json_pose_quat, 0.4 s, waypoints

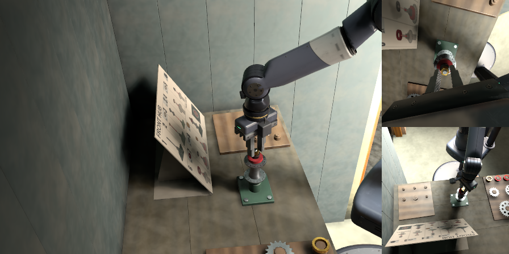R 428 231 970, -1 0 -100, -25 -97 0, 25. Camera -61 926 1727, 58 -54 -62, -73 -68 -9
{"arm": {"position": [0.428, 0.231, 0.970], "rotation": [0.001, -0.992, 0.126, 0.003], "gripper": 0.025}}

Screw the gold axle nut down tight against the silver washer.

{"arm": {"rotation": [0.004, -0.992, 0.126, 0.002], "gripper": 0.013}}
